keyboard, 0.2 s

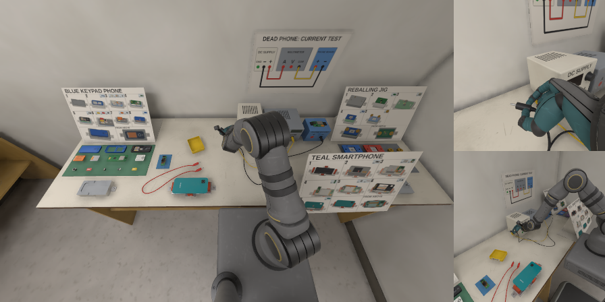R -17 629 576, -56 63 54, 72 4 70, 2, tips 15 26 91, 16 45 92, 5 38 53. Base. Camera 737, 0 82 57, 100 0 0

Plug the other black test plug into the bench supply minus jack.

> d21 r5 s25 k2 e7 j2 x2
